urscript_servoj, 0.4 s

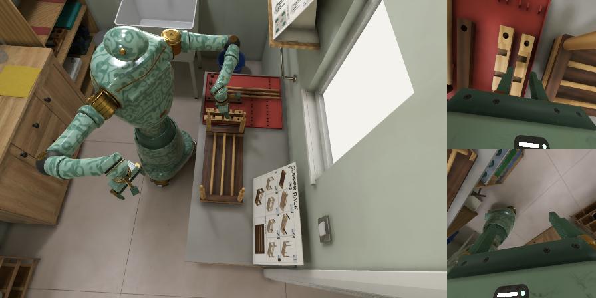R joints 139 76 -108 106 159 -139 84, 404 -424 310, 0 0 -100, 0 -100 0, 110. L joints 90 47 -95 120 99 -106 141, 456 207 84, 22 13 -97, 52 -86 0, 34. Torso joints 302. Base. Camera 849 -488 1297, -21 37 -90, 83 56 3
servoj([2.4315, 1.3310, -1.8819, 1.8492, 2.7699, -2.4245, 1.4637]) # right
rq_move(0) # right
servoj([1.5682, 0.8116, -1.6521, 2.0982, 1.7235, -1.8538, 2.4525]) # left
rq_move(176) # left
set_torso([0.302])
set_base([0.000, 0.000, 0.0000])

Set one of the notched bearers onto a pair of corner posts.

servoj([1.5539, 0.8078, -1.6562, 2.0909, 1.7032, -1.8454, 2.4469]) # left
